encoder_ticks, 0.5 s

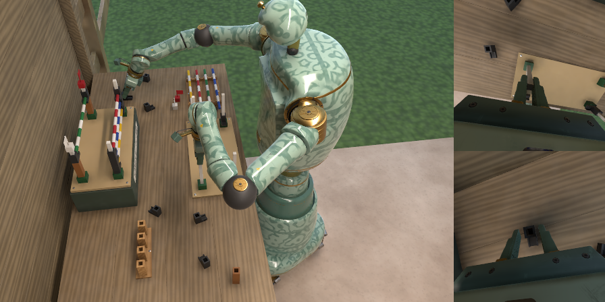R joints 81 39 -90 49 -119 54 8, 693 -407 38, 49 -6 -87, -11 -99 0, 38. L joints 88 44 -78 126 124 -120 -59, 393 160 169, 9 -1 -100, 0 -100 1, 11. Torso joints 348. Base. Camera 422 1055 1188, -9 -67 -74, -99 14 0
2964,2491,1028,2601,699,2664,2138,38,3044,2552,1157,3487,3455,687,1378,11,348,0,0,2048

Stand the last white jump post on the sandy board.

2952,2470,1036,2560,714,2649,2120,38,3043,2552,1157,3488,3452,688,1378,6,349,0,0,2048
